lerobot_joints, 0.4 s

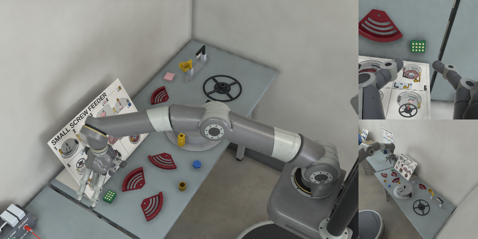R joints -22 62 9 44 -32 87 -93, 737 326 127, 0 3 -100, -8 100 3, 56, tips 0 -41 176, 30 125 157, 0 38 178, -30 125 157. Torso joints 740. Base. Camera 49 931 1415, 35 -58 -74, -86 -51 0
{"j1.pos": -21.6, "j2.pos": 62.1, "j3.pos": 8.9, "j4.pos": 44.2, "j5.pos": -31.8, "j6.pos": 87.4, "j7.pos": -92.6, "grip.pos": 37, "thumb_x.pos": 0.0, "thumb_y.pos": -41.2, "thumb_z.pos": 175.7, "index_x.pos": 30.3, "index_y.pos": 124.5, "index_z.pos": 156.9, "middle_x.pos": 0.0, "middle_y.pos": 38.2, "middle_z.pos": 178.0, "ring_x.pos": -30.3, "ring_y.pos": 124.5, "ring_z.pos": 157.0, "t1.pos": 740.5, "forward.pos": 0.0, "left.pos": 0.0, "turn_left.pos": 0.0}

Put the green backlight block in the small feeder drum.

{"j1.pos": -21.7, "j2.pos": 61.8, "j3.pos": 8.8, "j4.pos": 43.6, "j5.pos": -32.1, "j6.pos": 88.4, "j7.pos": -93.1, "grip.pos": 37, "thumb_x.pos": 0.0, "thumb_y.pos": -41.1, "thumb_z.pos": 175.8, "index_x.pos": 30.3, "index_y.pos": 124.6, "index_z.pos": 156.8, "middle_x.pos": 0.0, "middle_y.pos": 38.2, "middle_z.pos": 178.2, "ring_x.pos": -30.3, "ring_y.pos": 124.6, "ring_z.pos": 156.9, "t1.pos": 694.7, "forward.pos": 0.0, "left.pos": 0.0, "turn_left.pos": 0.0}
